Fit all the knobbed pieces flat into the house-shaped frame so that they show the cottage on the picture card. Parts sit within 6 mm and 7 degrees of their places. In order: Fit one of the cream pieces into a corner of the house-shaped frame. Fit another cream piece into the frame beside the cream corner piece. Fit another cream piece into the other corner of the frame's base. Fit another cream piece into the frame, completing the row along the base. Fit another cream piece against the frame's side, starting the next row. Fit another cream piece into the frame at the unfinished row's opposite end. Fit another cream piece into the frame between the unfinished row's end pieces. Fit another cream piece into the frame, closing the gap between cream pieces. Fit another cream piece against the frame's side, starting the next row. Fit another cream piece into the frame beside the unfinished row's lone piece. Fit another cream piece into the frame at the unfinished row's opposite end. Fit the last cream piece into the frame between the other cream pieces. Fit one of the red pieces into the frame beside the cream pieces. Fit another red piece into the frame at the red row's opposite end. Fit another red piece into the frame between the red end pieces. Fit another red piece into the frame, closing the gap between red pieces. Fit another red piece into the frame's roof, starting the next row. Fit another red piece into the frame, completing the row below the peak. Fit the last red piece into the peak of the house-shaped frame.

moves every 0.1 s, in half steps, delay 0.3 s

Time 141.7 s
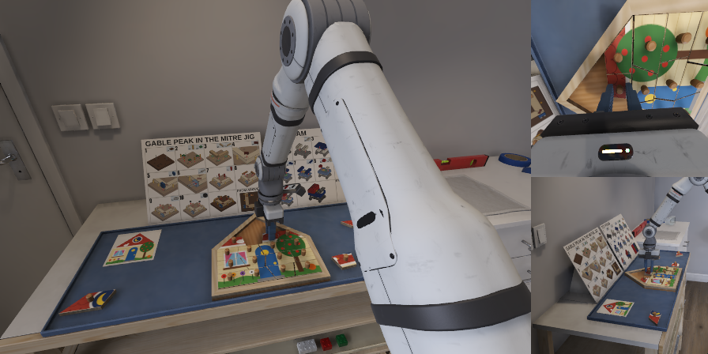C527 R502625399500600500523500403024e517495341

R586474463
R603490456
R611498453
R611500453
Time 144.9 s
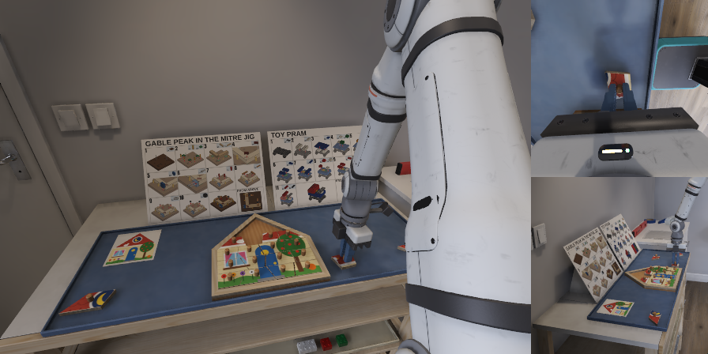C527 R554627377500600500523500403011e547487335

R446440515500502500500
R419458524500504500500
R400480530
R395492534500504500500
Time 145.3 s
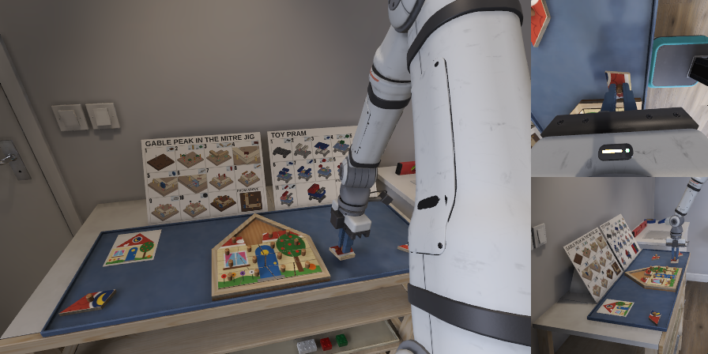C527 R549616378500600500522500403011e543480328

R394500532
R394500532501504502500
R393502530501504502500
R393500530501506502500
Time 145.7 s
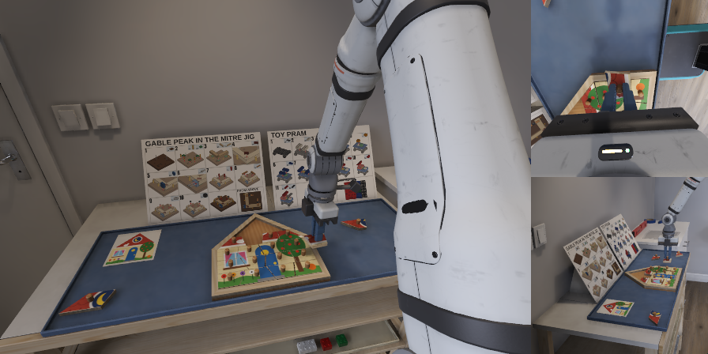C527 R532613384501600500520500402011e535480329

R393500530
R396500531500504500500
R404502528500504500500
R417504525
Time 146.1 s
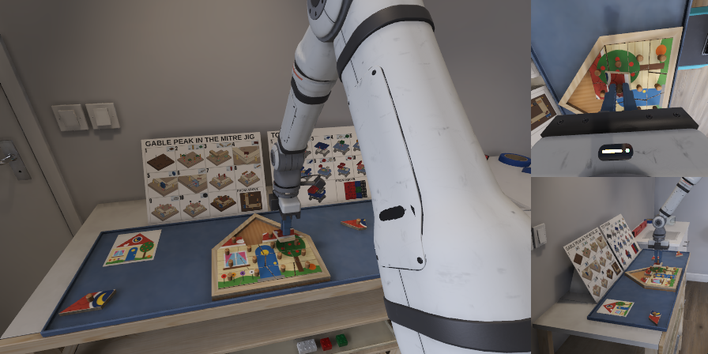C527 R510614390500600500517500401011e524484331

R442508517501502502500
R467512509
R486516503
R496514501
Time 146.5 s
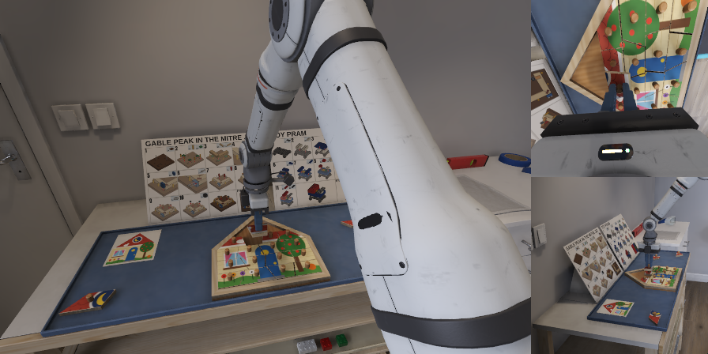C527 R492614396501600500515500401011e513489334

R500510500
R502506499
hold
hold
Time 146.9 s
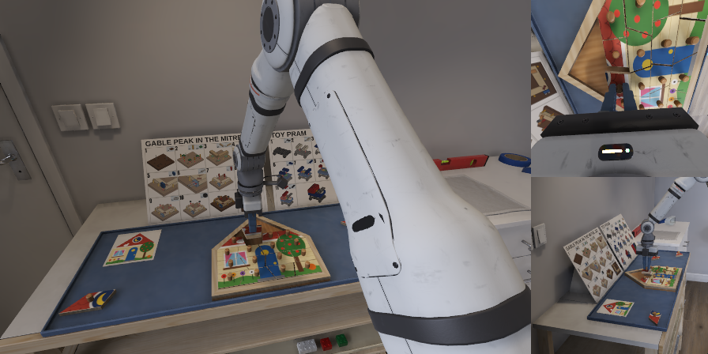C527 R489617397500600500515500401011e511492336

hold
R500512500
R500524500
R500530500
R500526500
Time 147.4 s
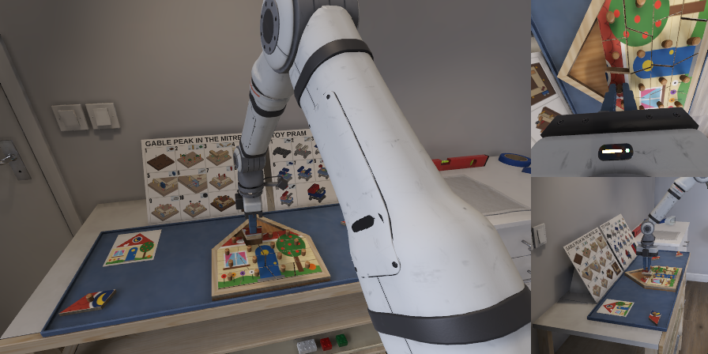C527 R489618397500600500515500401011e511492336

R501520497
R501514497
R499510498
R499508498
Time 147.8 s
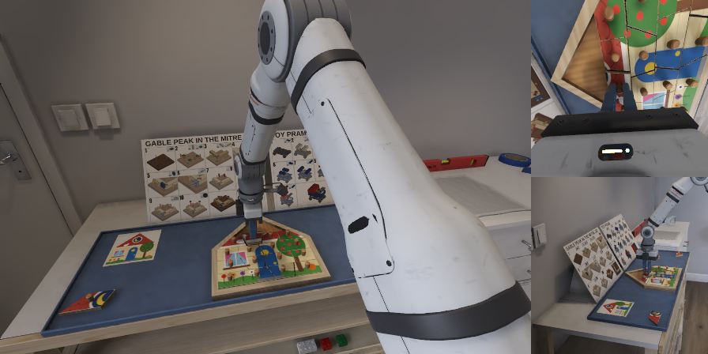C527 R489623397500600500515500401011e510495339

R500506500
hold
hold
R500502500500500500514
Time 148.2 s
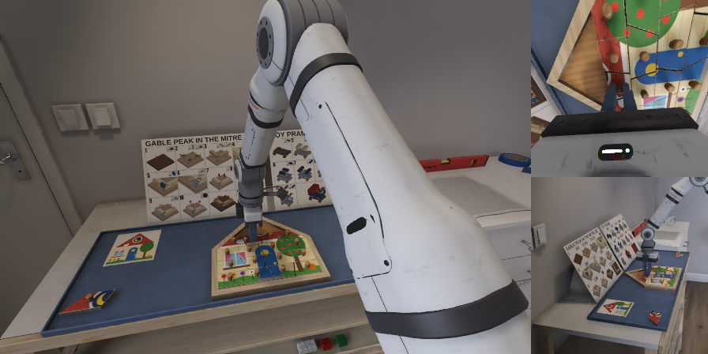C527 R489625396500600500515500401011e509496340

R500502500500500500510
hold
hold
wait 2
R500494500500500500509
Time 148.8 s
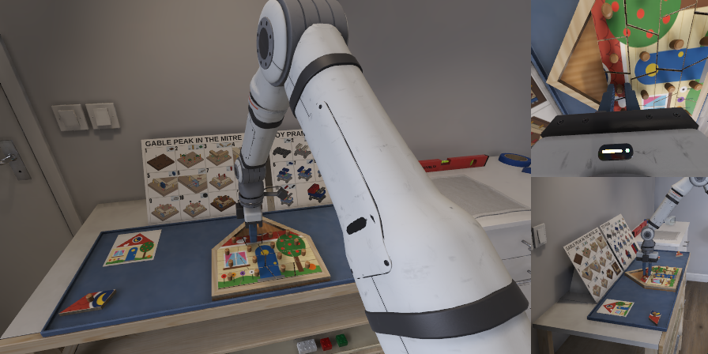C527 R489626396500600500515500401021e509497340

R500482500
R514468503
R541460510
R572466518
R598482523
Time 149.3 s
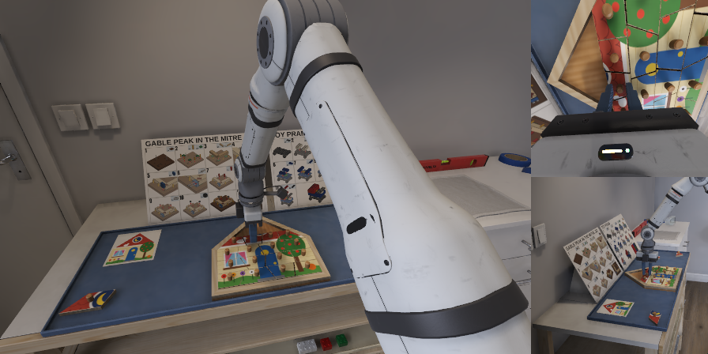C527 R489623396500600500515500401030e510495339

R609494525
R614500525
R614500527
R614500527
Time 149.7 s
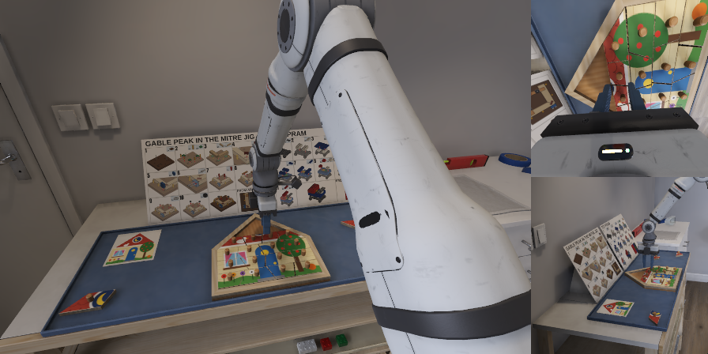C527 R502618399500600500515500401030e517492338

R614500527
R614500527
R614500527
R614500527
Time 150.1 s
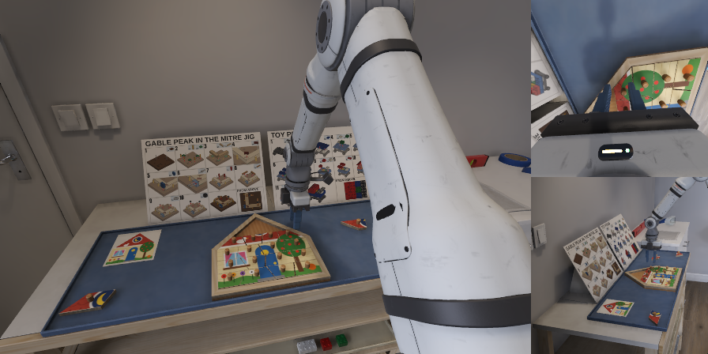C527 R527618405499600500515500401030e533493342

R614500527
R614498527
R610500527
R602506524
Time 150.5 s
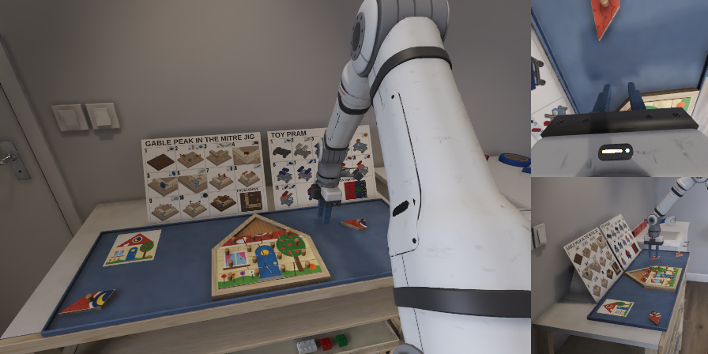C527 R547618410499600500515500401030e542495344

R578510518
R549514510
R524512506
hold
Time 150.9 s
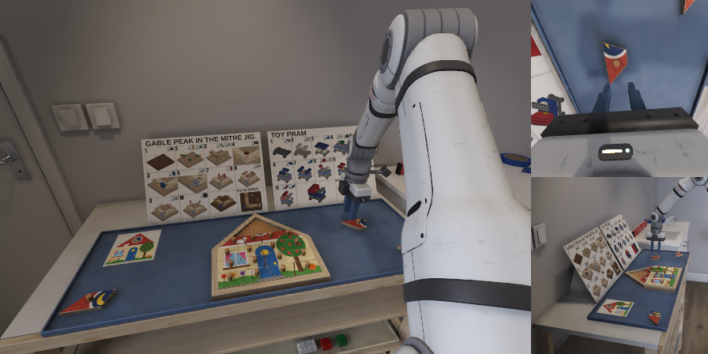C527 R572619415499600500515500401030e556501347

R503502501
hold
hold
hold
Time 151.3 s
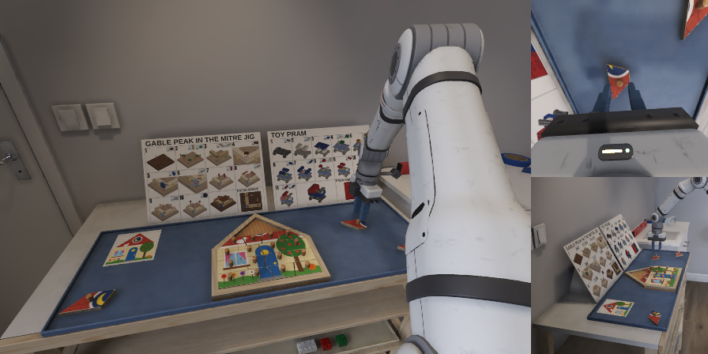C527 R576621417499600500515500401030e558503348

R500510500
R500520500
R499530498
R499528498499500498470
R499520498
R500510500500500500500
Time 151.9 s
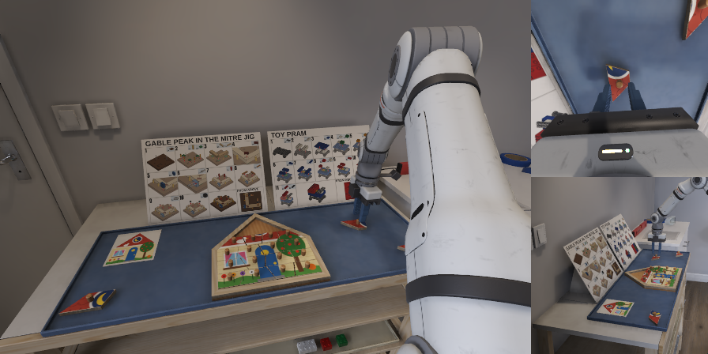C527 R576623417500600500515500401030e558504348

hold
R500500500
hold
hold
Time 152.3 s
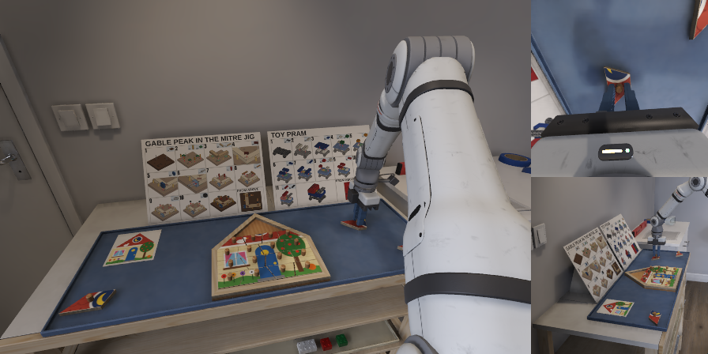C527 R576627416500600500515500401012e558507350

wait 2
R500486500
R497470499
R482444499500492500500
R464432497500480500500
R438442495500446500500
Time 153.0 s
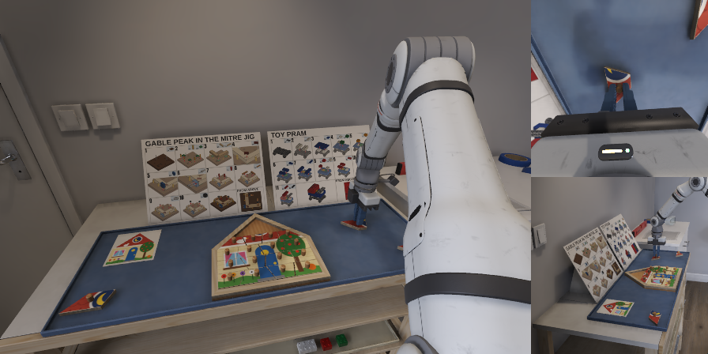C527 R576626416500600500515500401011e558507350

R422466493498414501500
R413488492498394501500
R413496492498392501500
R415500491500392500500
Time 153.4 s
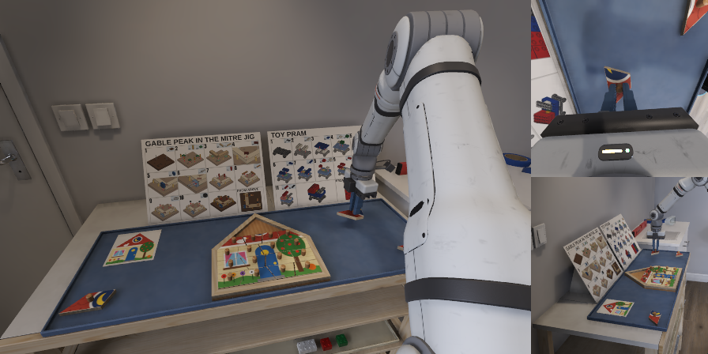C527 R570615416500600500531500405011e554499345

R415498491500390500500
R413498492500390500500
R413498492498390501500
R415500491498390501500
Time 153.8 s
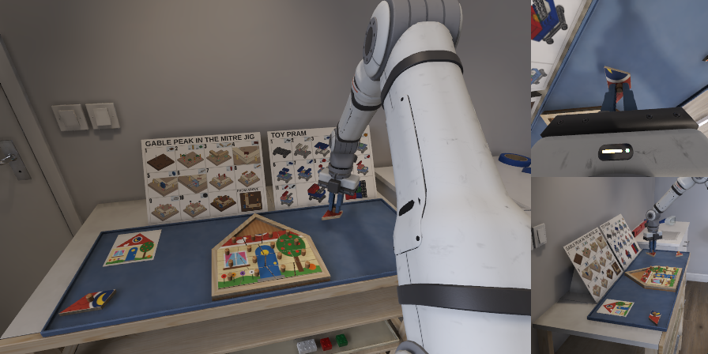C527 R552614414500600500587500450011e544496344

R415500493500390500500
R415500493500392500500
R415500491500392500500
R415500491498390501500
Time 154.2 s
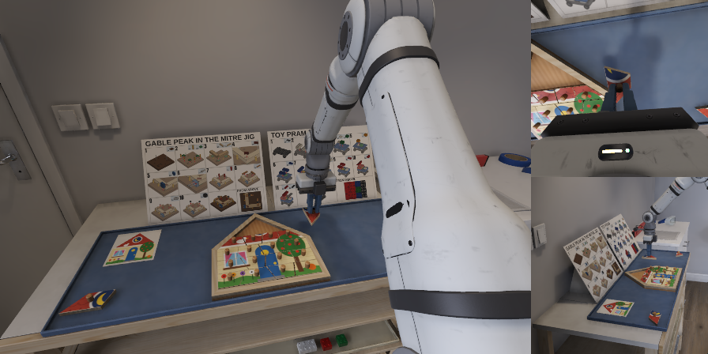C527 R535613413500600500597500524011e535494343

R415500491498390501500
R420502493500398500500
R429504494500408500500
R450508494500432500500
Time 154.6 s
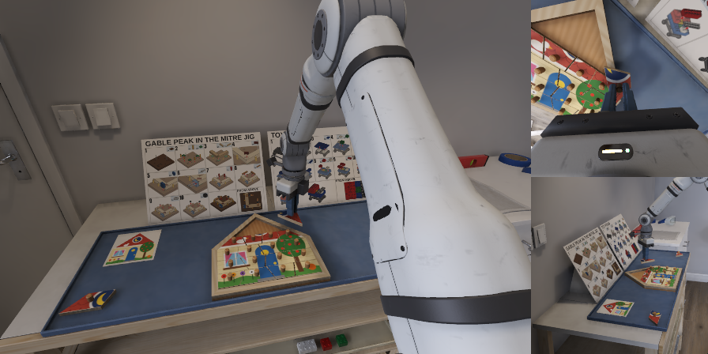C527 R518614412500600500554500584011e526494342

R471512497500456500500
R488514498501478502500
R498514501
R502510499
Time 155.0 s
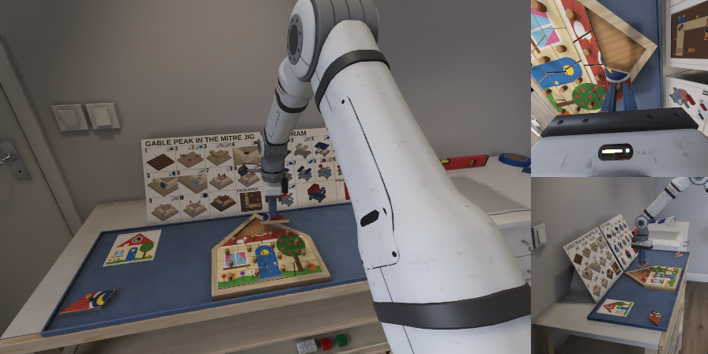C527 R504614410501600500494500600011e519496342

R500506500
hold
hold
hold
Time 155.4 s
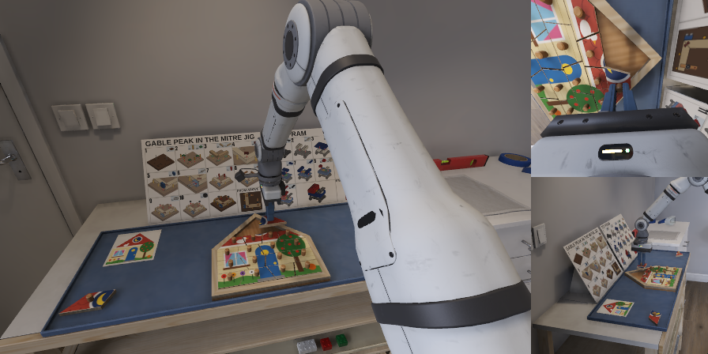C527 R502617410500600500484500599011e518497343

R502512499
R502524499
R502530499
R500526500
R502520499
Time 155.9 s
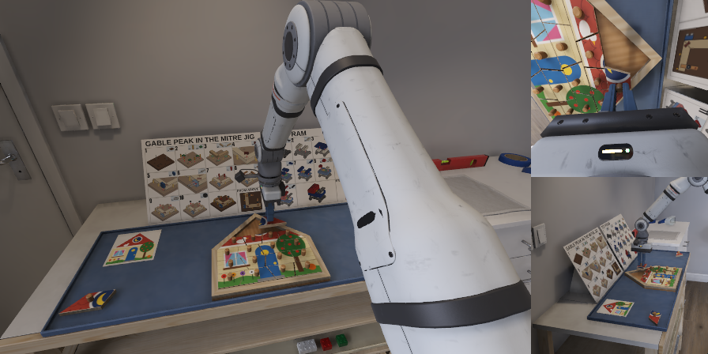C527 R502619410500600500484500599011e518498344

R504514499
R504510499
R502508499
R500506500
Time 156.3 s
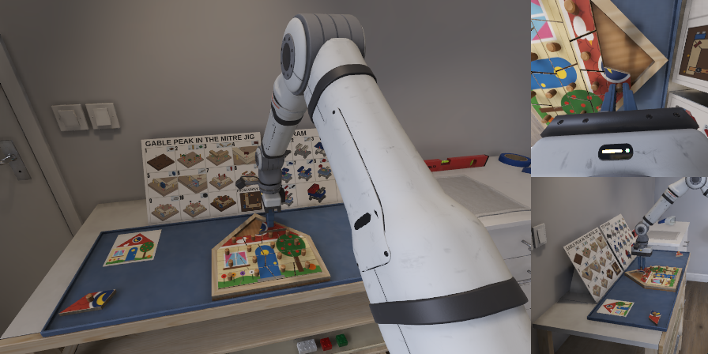C527 R502624410500600500484500599011e517501346

hold
hold
R500502500500502500514
R500502500500502500510
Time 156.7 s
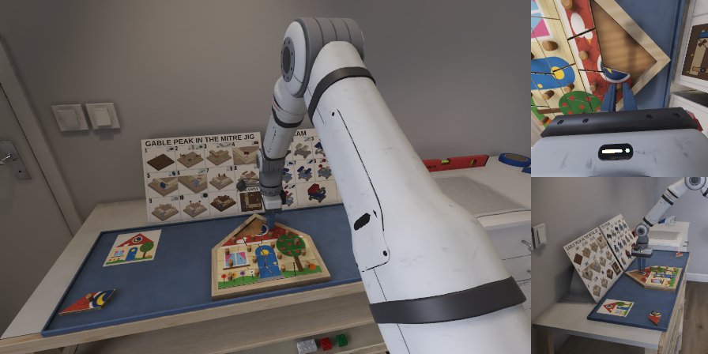C527 R503625410500600500484500599011e518501346

hold
hold
R500492500500500500509
R500480500
R488468492
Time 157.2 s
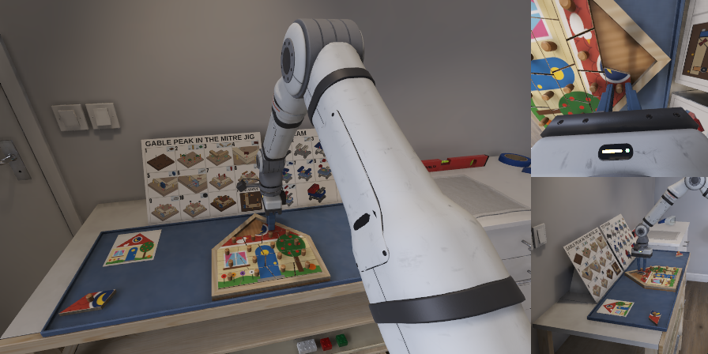C527 R503625410500600500485500599021e518502346

R465462477
R435466462
R413482451
R403494442
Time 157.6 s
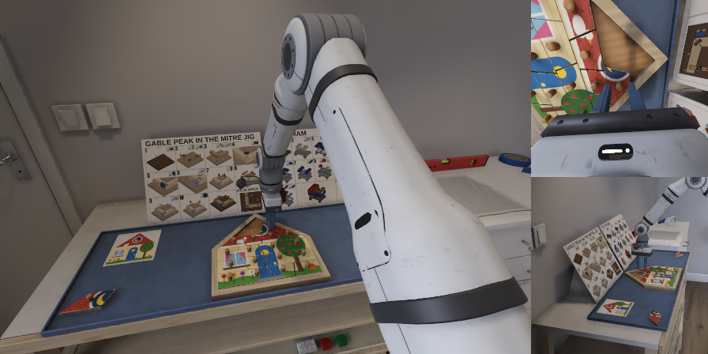C527 R502622410500600500485500599030e518500345

R400500439
R398498440
R399500442
R399500442
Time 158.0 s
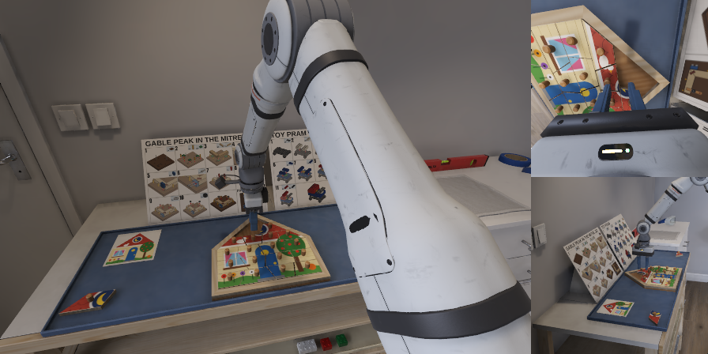C527 R484618399500600500485500599030e507494337

R400500439
R398500440
R398500440
R398500440
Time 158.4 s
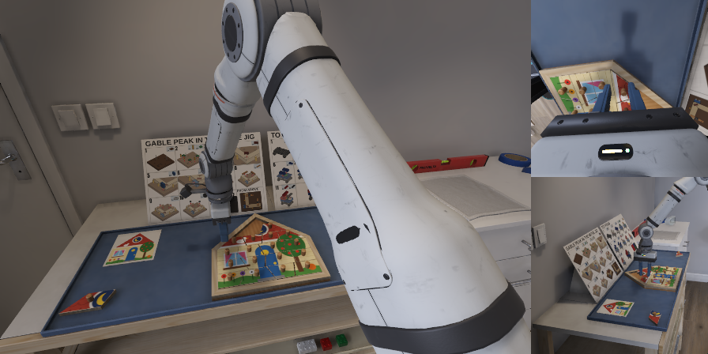C527 R466618389500600500485500599030e499494332

R400498439
R401500441
R399500442
R399500442
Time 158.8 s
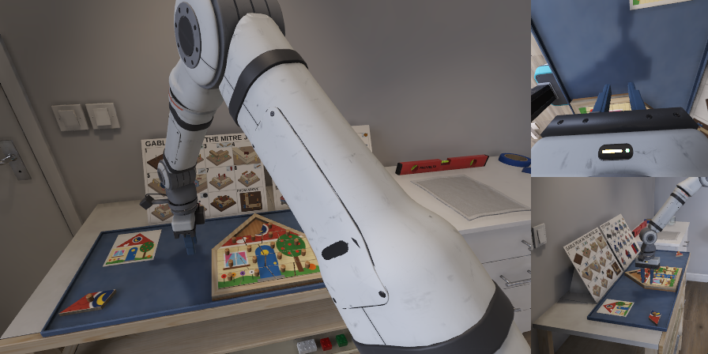C527 R446618377500600500485500599030e488495326

R398500440
R398500440
R400502439
R404502444
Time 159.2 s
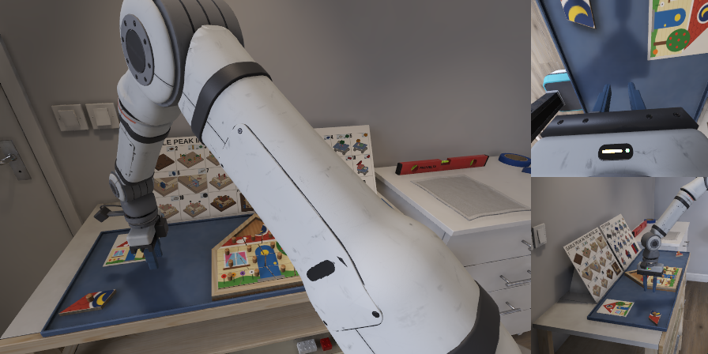C527 R426618365500600500485500599030e477499319

R410504448
R430508459
R456512472
R480512489
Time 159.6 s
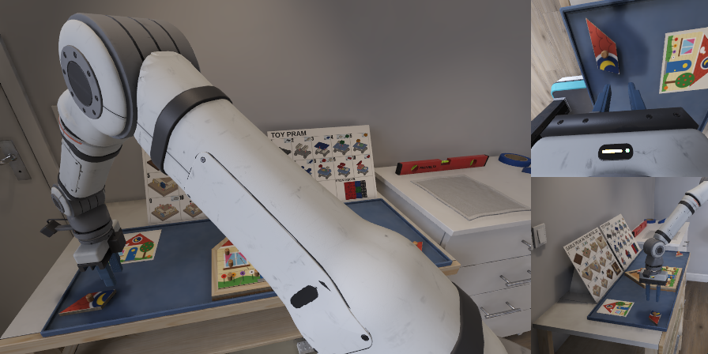C527 R403618352500600500485500599030e465506311

R492508497
R497504499
hold
hold
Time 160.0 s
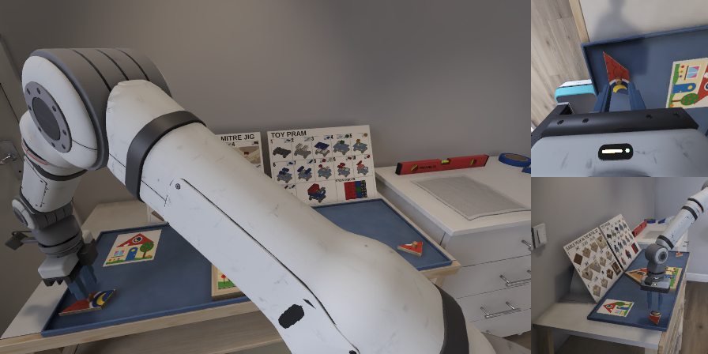C527 R395620348500600500485500599030e461510309

hold
hold
R500510500
R499522498
R499530498
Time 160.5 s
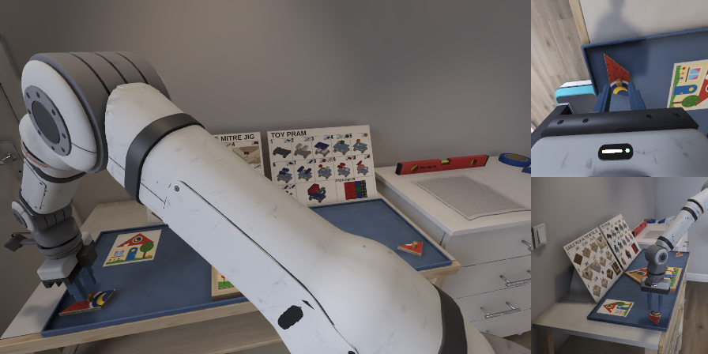C527 R395621347500600500485500599030e461510309

R500528500502500499470
R502520499
hold
hold
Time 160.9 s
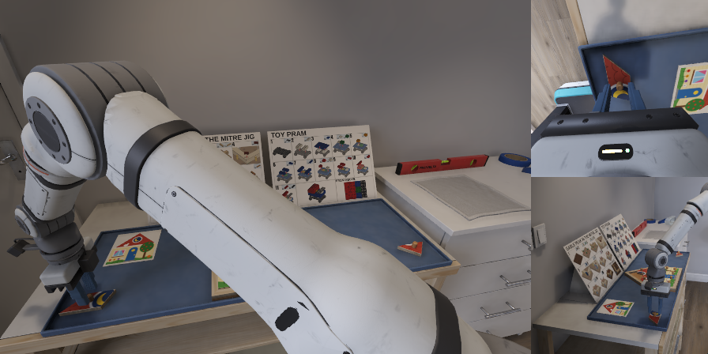C527 R395625347500600500485500599030e460512309

hold
R500500500
hold
hold
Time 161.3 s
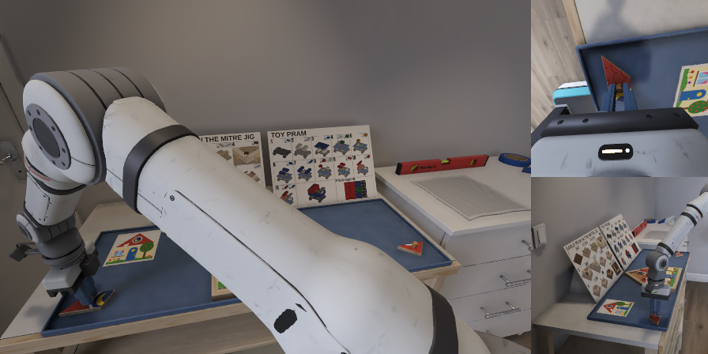C527 R395627347500600500485500599012e459514310

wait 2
R500488500
R501472502
R512446508
R529434519
R556442538
R579464552
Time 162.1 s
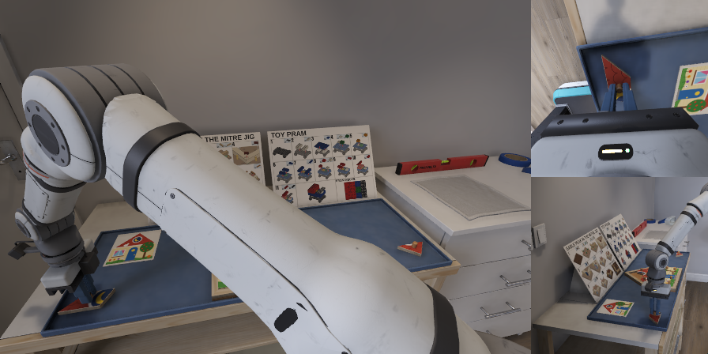C527 R395625347500600500485500599011e460512309

R594486563
R597494564
R597500564
R597500564
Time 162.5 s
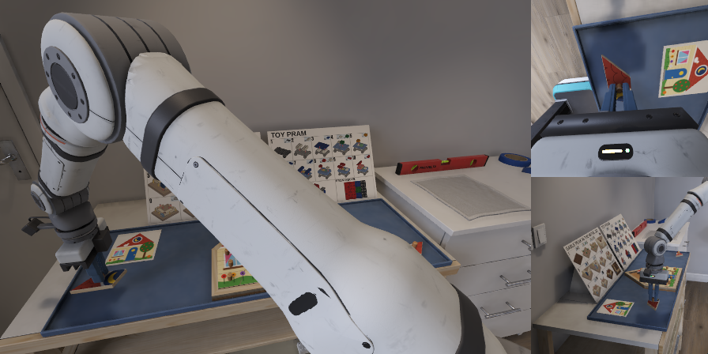C527 R405614354500600500485500599011e468503311

R599500564
R599498564
R597498564
R597498564
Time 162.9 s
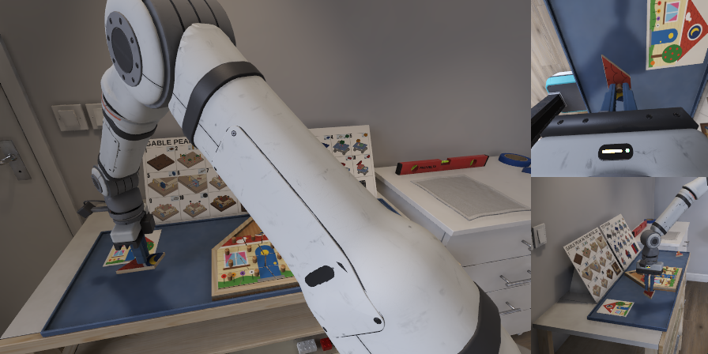C527 R424614367500600500485500599011e478497318

R597500564
R597500564
R597500564
R597500564
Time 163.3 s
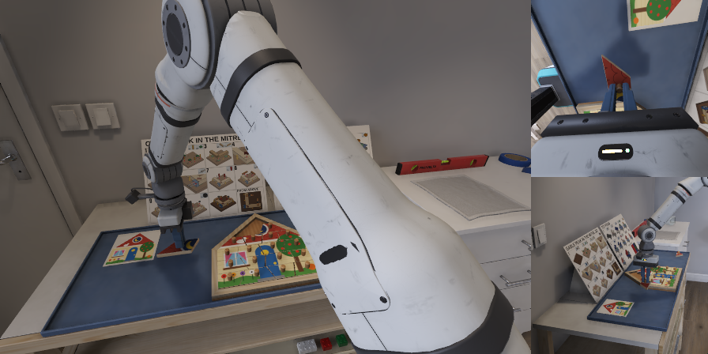C527 R444613380500600500485500599011e488494325

R599500564
R596500563499500498500
R589500559
R579502552
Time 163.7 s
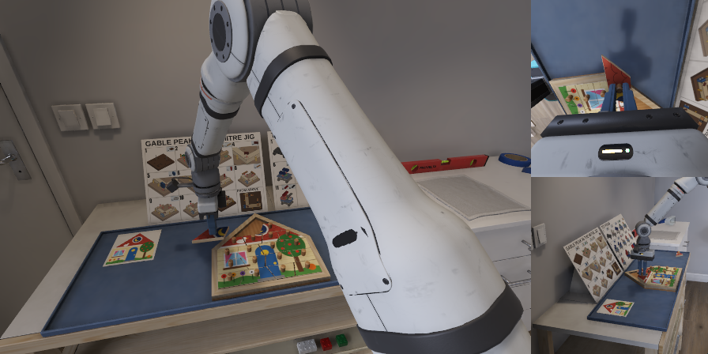C527 R463614392500600500485500599011e498494332

R558508537
R534512521
R512516508
R503514503
